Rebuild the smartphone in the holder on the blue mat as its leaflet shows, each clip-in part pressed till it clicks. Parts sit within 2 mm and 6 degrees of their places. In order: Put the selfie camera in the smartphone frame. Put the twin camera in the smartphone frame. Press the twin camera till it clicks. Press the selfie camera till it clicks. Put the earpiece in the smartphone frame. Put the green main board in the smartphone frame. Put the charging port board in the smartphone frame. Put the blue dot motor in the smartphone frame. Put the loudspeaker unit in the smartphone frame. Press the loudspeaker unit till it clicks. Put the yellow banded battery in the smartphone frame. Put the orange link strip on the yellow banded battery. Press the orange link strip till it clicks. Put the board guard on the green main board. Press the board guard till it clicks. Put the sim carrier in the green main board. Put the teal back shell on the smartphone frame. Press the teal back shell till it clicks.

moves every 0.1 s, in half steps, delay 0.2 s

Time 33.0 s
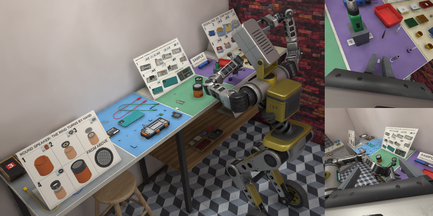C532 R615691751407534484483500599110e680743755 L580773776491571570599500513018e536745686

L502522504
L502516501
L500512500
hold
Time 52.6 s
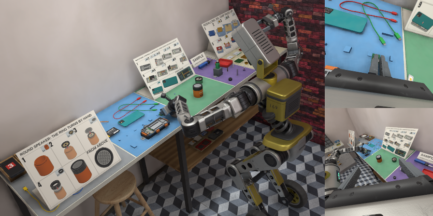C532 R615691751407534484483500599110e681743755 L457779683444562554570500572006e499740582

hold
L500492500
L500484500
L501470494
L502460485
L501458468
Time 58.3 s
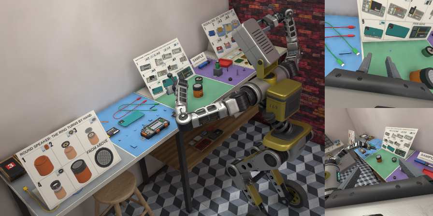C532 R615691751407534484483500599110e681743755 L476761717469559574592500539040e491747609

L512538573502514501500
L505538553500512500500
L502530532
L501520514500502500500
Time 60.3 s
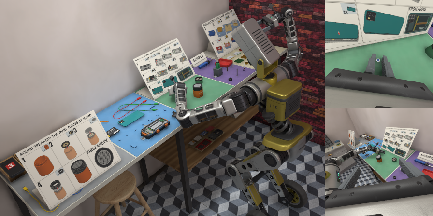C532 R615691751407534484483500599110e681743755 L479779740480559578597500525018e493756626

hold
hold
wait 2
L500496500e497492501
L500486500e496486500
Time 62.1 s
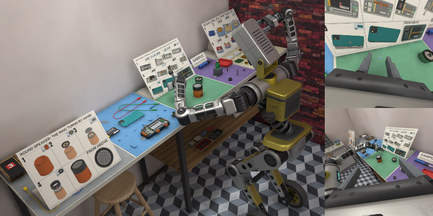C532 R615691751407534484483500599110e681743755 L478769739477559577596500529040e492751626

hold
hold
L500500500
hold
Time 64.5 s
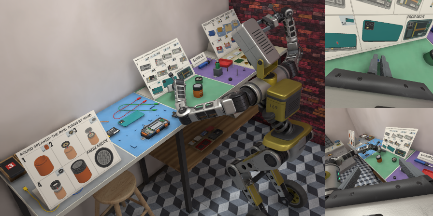C532 R615691751407534484483500599110e681743755 L477775744479559578596500527010e493754631

L475452414500484500500
L473466402500484500500
L470478395500482500500
L469482394500482500500
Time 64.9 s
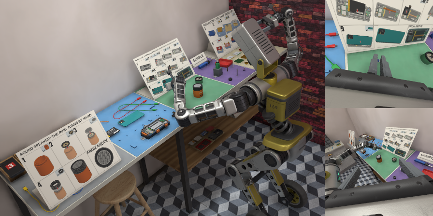C532 R615691751407534484483500599110e681743755 L473764729471559575593500536010e491750620

L470488392500484500500e514468401
L470492392500484500500
L470494392500482500500
L470496392498482499500
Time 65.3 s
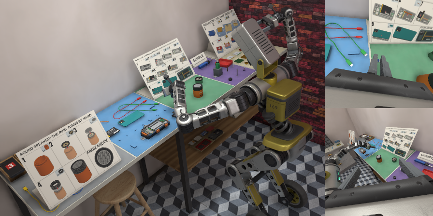C532 R615691751407534484483500599110e681743755 L466760705461558571588500548010e492745599

L470500392498484499500
L470504395501484498500
L470512395501482498500
L471520398498482499500
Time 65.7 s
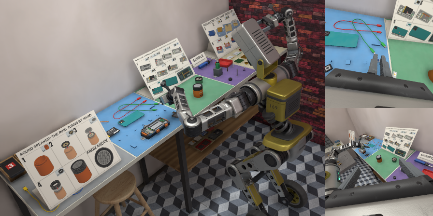C532 R615691751407534484483500599110e681743755 L460759682452558565580500559010e500736578

L476530417498486499500
L484536441498490499500
L491532469500492500500
L497524489
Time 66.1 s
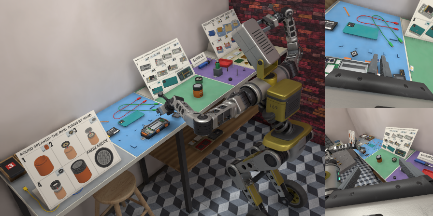C532 R615691751407534484483500599110e681743755 L454764662445559559573500568010e512725564

L499514497
L500506500498500499500
hold
hold
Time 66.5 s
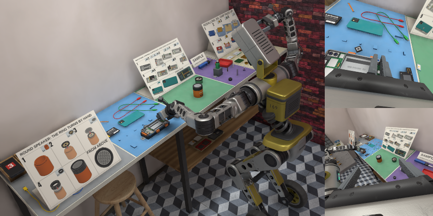C532 R615691751407534484483500599110e681743755 L453769659443559558571500570010e514724563

hold
L500504500
L500508500
L500510500
L500506500
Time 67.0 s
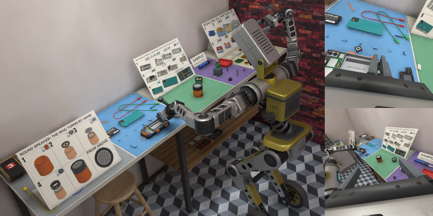C532 R615691751407534484483500599110e681743755 L453770659444559557571500570010e514724563

hold
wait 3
L501498498
hold
L500502500
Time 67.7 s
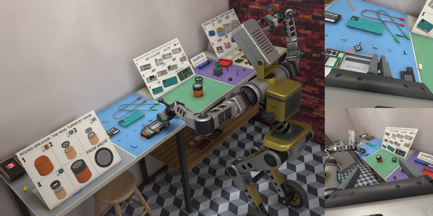C532 R615691751407534484483500599110e681743755 L454770659444559557571500570010e514724563

hold
hold
hold
L500500500500500500505
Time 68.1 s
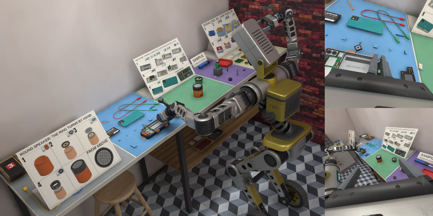C532 R615691751407534484483500599110e681743755 L454771659444559557571500570010e514724563

hold
hold
hold
hold
hold
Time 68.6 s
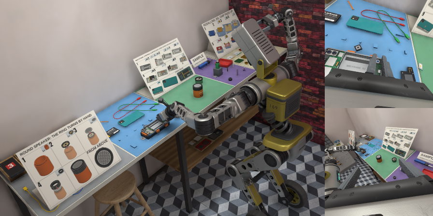C532 R615691751407534484483500599110e681743755 L454771659444559557571500570015e514724563

R500498500 L500498500
R500488500e500490500 L500488500e501494498
R500476500e500478500 L500476500e501480498
R500466500e500466500 L500468500e500468500
R500458500e500458500 L500458500e501464498
R500452500e500452500 L501452498e501458498
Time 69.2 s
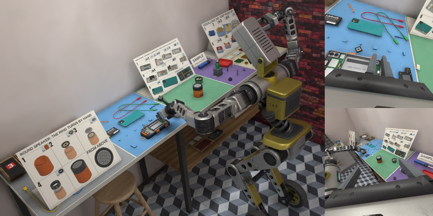C532 R615686751407534484483500599110e681738755 L454766659444559558571500570015e514720563

R500452500e500454500 L500452500e501456498
R500454500e500456500 L500456500e500456500
R500454500e500454500 L500454500e500456500
R500456500e500456500 L500456500e500454500
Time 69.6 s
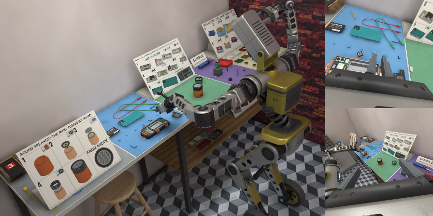C532 R615677751407534484483500599110e680730756 L454757659444559557571500570015e514713562

R500458500e500458500 L500458500e500456500
R500460500e500460500 L500458500e500458500
R500458500e500460500 L500458500e500458500
R500458500e500460500 L500460500e500458500
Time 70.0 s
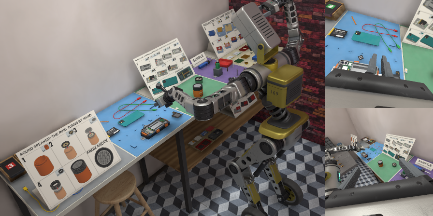C532 R615667751407534484483500599110e680720756 L454747659444559557571500570015e514703562

R500458500e500458500 L500458500e500458500
R500458500e500458500 L498458499e500458500
R500460500e500460500 L500460500e500458500
R500462500e500462500 L500462500e500460500
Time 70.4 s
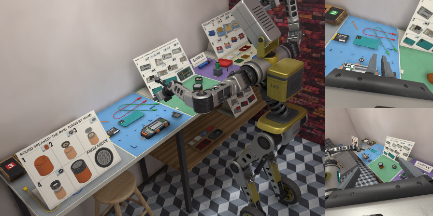C532 R615656751407534484483500599110e680709756 L454736659444559557571500570015e514692562

R500462500e500462500 L500462500e500462500
R500464500e501464498 L500464500e500462500
R500474500e501474498 L500474500e497462501
R500486500 L500486500e499474502
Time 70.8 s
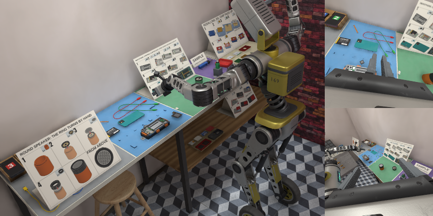C532 R615648751407534484483500599110e680700756 L454728659443559557571500570015e514683562

hold
hold
hold
hold
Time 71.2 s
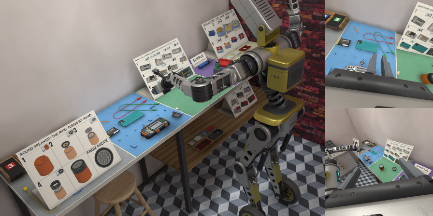C532 R615646751407534484483500599110e680699755 L454726659444559557571500570015e514680563

hold
B500500501
B500500506
B500500514
B500500523
B500500530
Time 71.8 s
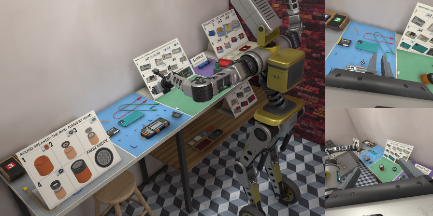C532 R613646751407534483482500598110e678698757 L453726657443559557570500571015e515680561

B500500537
L499500497 B500500544
R498500499 B500500551
L501500498500498500500 B500500556
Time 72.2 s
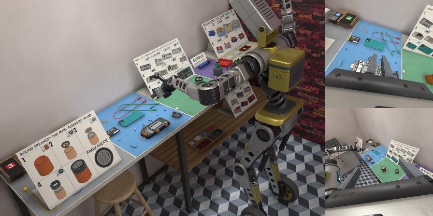C532 R604646751409534475474500597110e669698761 L453726643438559552564500577015e522680553

L500500500 B500500562
B500500567
B500500571
R498498499 B500500574
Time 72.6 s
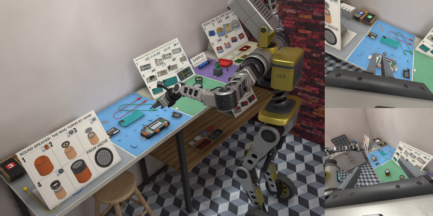C532 R583646746416534458455500589110e642698771 L456726611429559538547500588015e545680535

L501500498 B500500578
B500500580
R500500500 B500500581
B500500581
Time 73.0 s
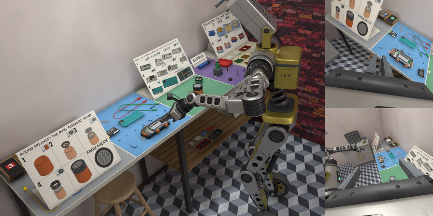C532 R560646736428534439436500577110e611698773 L468726575422559520525500597015e572680522

B500500582
B500500581
B500500579
B500500576
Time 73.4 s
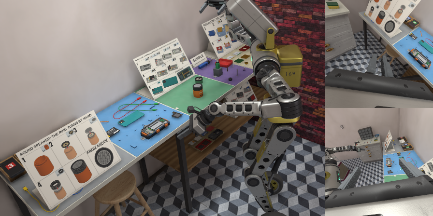C532 R538646720445534423419500558110e578698768 L490726541419559500500500600015e604680515

B500500573
B500500569
B500500565
B500500560
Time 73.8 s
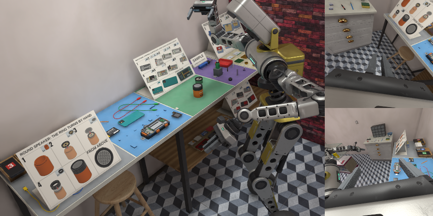C532 R523646700464534413407500538110e551698757 L517726515421559482477500597015e633680516

R501500503 B500500554
L497498501 B500500547
B500500541
B500500534
